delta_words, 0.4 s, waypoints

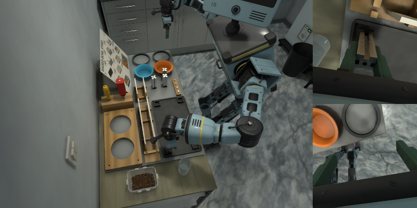R 52 804 1207, -1 100 0, -11 0 99, 110. L 46 948 421, 0 100 0, -19 0 98, 28. Base. Camera 1858, -1 81 59, 100 2 0

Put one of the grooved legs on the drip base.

R right 0 L down 1 open 20 B500500500
